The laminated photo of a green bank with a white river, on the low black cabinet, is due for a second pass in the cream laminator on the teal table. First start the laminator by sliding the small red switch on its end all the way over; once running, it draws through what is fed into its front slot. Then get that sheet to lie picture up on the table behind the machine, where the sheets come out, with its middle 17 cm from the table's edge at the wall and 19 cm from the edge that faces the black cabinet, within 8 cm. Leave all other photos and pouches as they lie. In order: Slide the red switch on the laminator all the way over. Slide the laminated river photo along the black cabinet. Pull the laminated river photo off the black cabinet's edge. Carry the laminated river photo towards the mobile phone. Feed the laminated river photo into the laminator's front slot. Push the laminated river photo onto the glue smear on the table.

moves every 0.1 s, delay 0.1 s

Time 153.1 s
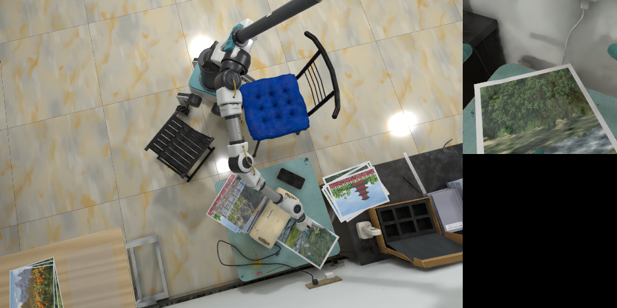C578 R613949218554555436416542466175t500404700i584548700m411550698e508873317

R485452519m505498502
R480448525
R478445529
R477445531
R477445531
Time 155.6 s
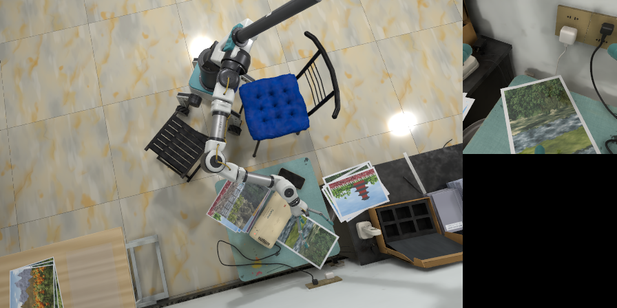C578 R600912236554554435416542466175t500404700i584548700m416549699e476852314

done
